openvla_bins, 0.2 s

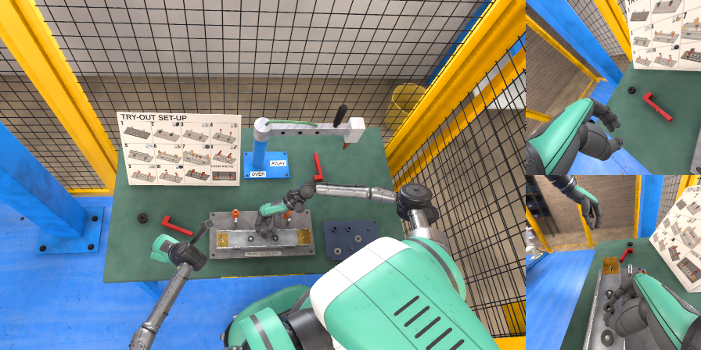R 6 205 1301, -21 91 37, -97 -24 3, 8, tips 16 31 124, 16 63 125, 6 44 66, -10 42 59, -22 41 53. L -284 237 1161, -8 44 89, 87 47 -15, 14, tips 15 -33 124, 23 -61 125, 7 -61 125, -10 -41 66, -21 -39 59. Base. Camera 1336, 8 -44 -89

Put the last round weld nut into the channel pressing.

127 131 129 127 127 128 0 128 128 128 128 128 128 128 128 128 128 128 128 128 128 128 128 128 128 128 128 128 35 128 128 128 128 128 128 128 128 128 128 128 128 128 128 128 128 128 128
